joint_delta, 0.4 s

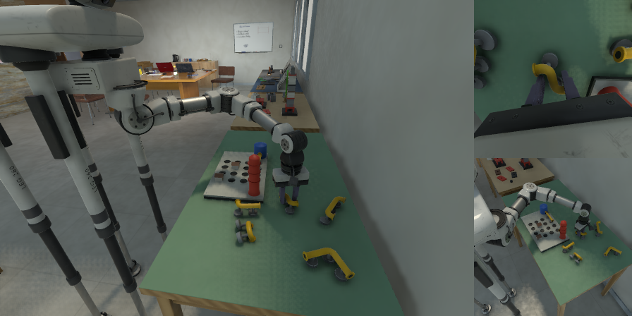R joints -43 91 101 97 91 79 25, 766 -44 37, 1 0 -100, -98 -19 -1, 34. Torso joints 628. Base. Camera 664 -664 538, -11 87 -47, 99 10 -3

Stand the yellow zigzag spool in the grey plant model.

R500500499500499500500466
